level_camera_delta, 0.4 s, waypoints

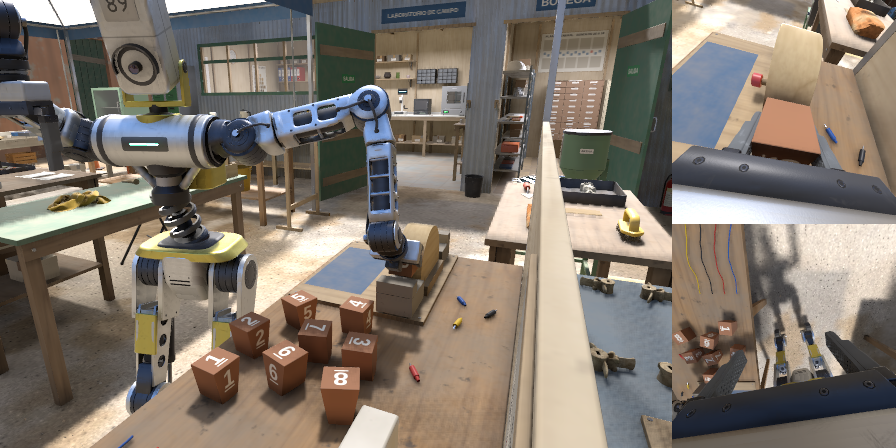R -498 98 668, 0 100 0, -98 0 20, 110. L 168 399 976, 35 56 75, 91 0 -42, 58. Base. Camera 507, 0 30 96, 100 1 0

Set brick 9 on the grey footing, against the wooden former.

R500500500 L501528505500501499489 B500500500
